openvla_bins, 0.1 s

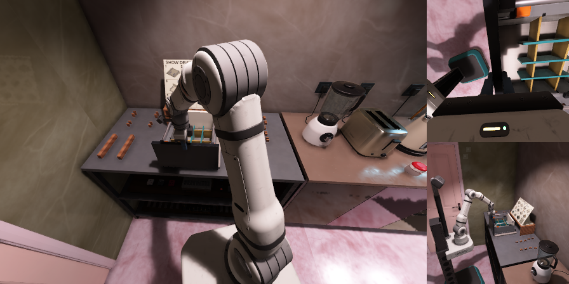R -134 17 741, 0 70 71, 6 -71 70, 18. Base. Camera 739, 0 -70 -71

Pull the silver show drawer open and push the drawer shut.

128 127 128 128 128 128 0 128 128 128
